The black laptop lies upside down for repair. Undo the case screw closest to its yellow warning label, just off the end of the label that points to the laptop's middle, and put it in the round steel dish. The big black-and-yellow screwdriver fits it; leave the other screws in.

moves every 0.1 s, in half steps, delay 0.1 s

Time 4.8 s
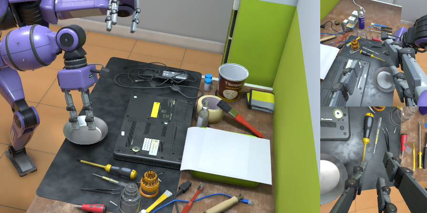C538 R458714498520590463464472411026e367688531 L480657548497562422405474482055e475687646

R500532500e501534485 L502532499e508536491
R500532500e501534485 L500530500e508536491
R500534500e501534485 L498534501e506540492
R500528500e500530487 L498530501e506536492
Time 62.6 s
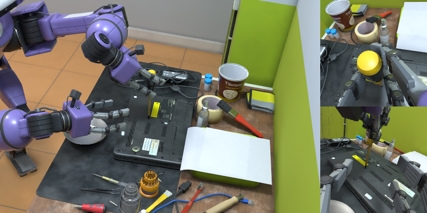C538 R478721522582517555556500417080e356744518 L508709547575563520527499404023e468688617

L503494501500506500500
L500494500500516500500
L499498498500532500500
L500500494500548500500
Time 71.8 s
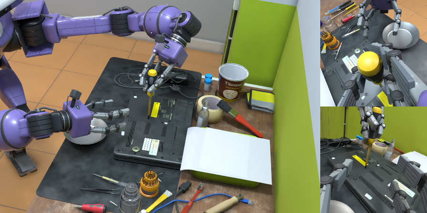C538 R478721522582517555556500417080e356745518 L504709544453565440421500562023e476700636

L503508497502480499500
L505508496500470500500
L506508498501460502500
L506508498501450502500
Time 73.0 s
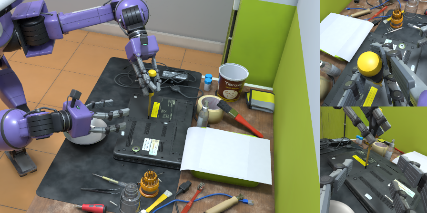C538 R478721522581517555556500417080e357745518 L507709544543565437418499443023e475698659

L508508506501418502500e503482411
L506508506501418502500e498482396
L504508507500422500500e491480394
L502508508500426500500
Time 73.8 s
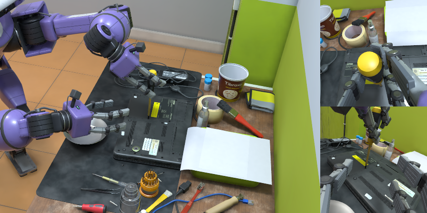C538 R478721522582517555556500417080e356745517 L509709546576565505507499400023e472692624

L501508504500476500500e484480478
L501506502500486500500e489484485
L502500499
L502494499
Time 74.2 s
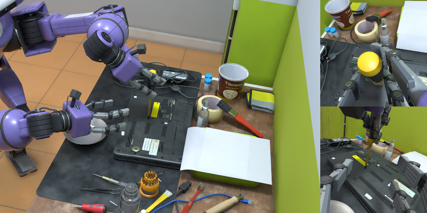C538 R478721522582517555556500417080e356745518 L508709547574565519526499404023e468689617

L502494499500506500500
L500496500500518500500
L501498497500534500500e515496552
L501500496500550500500
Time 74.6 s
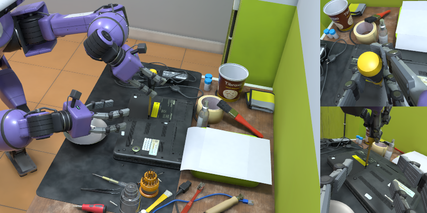C538 R478721522581517555556500417080e357745517 L509708547575565512517499401023e470688622

L500500494498568501500
L499502492499584503500e528534615
L497502490501598502500e524548627
L495500491501604502500e512546629
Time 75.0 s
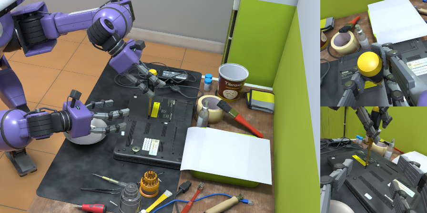C538 R478721522582517555556500417080e356745517 L509709545570565471462500408023e475695646

L494498494498598501500e499528608
L492496494498590501500
L492496496499584503500
L495498497499582503500
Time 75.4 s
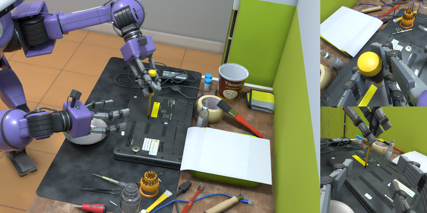C538 R478721522582517555556500417080e356745517 L507709543538566435414500449023e475699662

L495498497498582501500
L493498498498584501500
L493498498498586501500
L494500500498578501500
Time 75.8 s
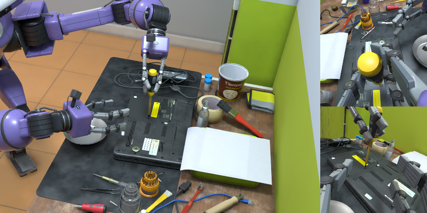C538 R478721522582517555556500417080e356745517 L505708543491566425401499511023e476700659

L492500501500564500500
L494500500502546499500
L494500500502528499500
L496502499500514500500
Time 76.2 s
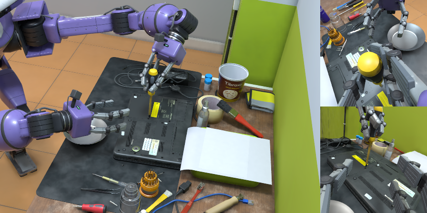C538 R478721522582517555556500417080e357745517 L504708544457565438418499557023e476701638

L500506500
L500508500e501496502
L500508500
L500508500
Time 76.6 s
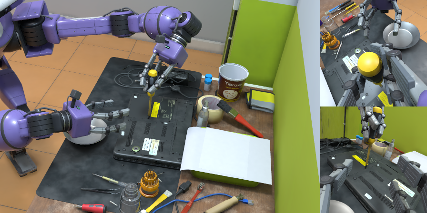C538 R478721522582517555556500417080e356744518 L504709544453565440421500562023e476700635

hold
L502508499503500501500
hold
L500508500
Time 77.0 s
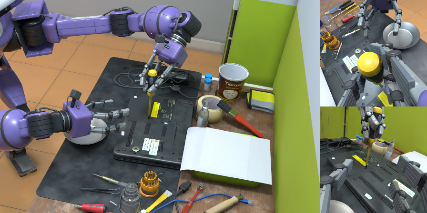C538 R478721522582517555556500417080e356745518 L504709544453565440421500562023e476700634

L500508500503498501500
L502508499501494502500
L502508499501486502500
L504508499503478501500
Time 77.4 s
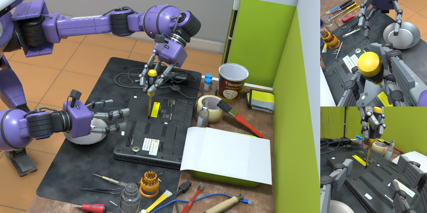C538 R478721522581517555556500417080e356745518 L504709544454565439420500560023e476700636

L504508499503468501500
L506508498503456501500
L506508500501446502500
L506508500501438502500
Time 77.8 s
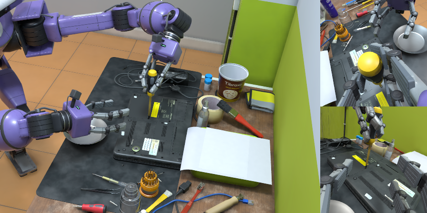C538 R478721522581517555556500417080e356745518 L504709543470565430408500539023e477701650

L508510499503430501500
L508510499503424503500
L509510501503422503500
L507510502501420502500
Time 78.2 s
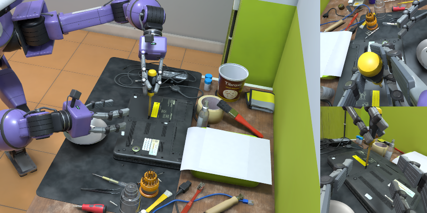C538 R478720522581517556556500417080e356744518 L506709543510564424401500487023e475700664

L507510502501420502500
L508510504501420504500e505484444
L508510504501420502500
L506508504500420500500
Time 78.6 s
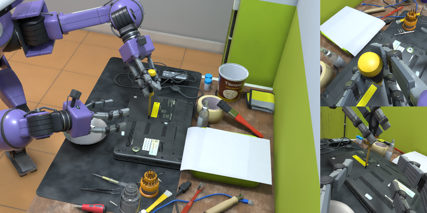C538 R478721522581517555556500417080e357745518 L507709544551565443426499433023e475698659

L506508504501420502500
L506508506501422502500
L504508505500426500500e484486398
L502508506499436498500e479484410
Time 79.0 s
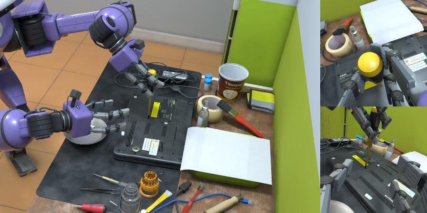C538 R478721522581517555556500417080e357745517 L508709546573565481476499403023e475695637

L501508504499446498500
L501508504500458500500e482492443
L503508503500470500500e482480464
L503508501500480500500e484478478
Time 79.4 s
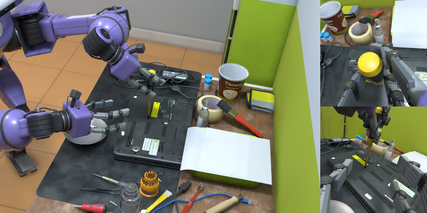C538 R478721522582517555556500417080e356744518 L508709547575565512517499402023e470692620

L503506501500488500500e489484487
L503498501
L503494501500500500500
L502494499499508498500
